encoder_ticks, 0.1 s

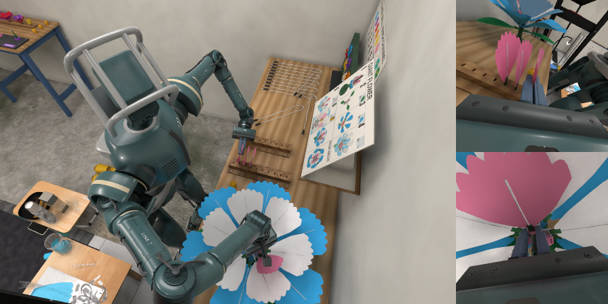R joints 108 34 -125 105 -89 66 116, 461 -180 950, 10 -11 -99, -74 -67 0, 16. L joints 33 84 -85 101 -6 57 -130, 283 268 888, 11 -96 -27, -98 -15 14, 2. Torso joints 443. Base. Camera 453 -434 1877, -19 56 -81, 96 28 -3
3280,2438,623,3244,1035,2800,3362,16,2426,3004,1080,3198,1975,2693,567,2,443,0,0,2048

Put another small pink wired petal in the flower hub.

3280,2439,623,3244,1035,2799,3362,16,2427,3011,1082,3206,1978,2688,570,0,443,0,0,2048
